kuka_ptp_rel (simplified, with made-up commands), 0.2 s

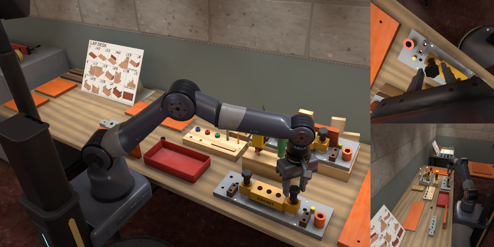R joints 69 60 38 0 82 -120, 291 -585 124, 0 0 -100, -79 62 0, 45. Torso joints 440. Base. Camera -489 -814 899, 65 53 -55, 58 -81 -9

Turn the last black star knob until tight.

PTP_REL {A1 0.01, A2 0.29, A3 -0.56, A4 0.00, A5 0.53, A6 -23.76}
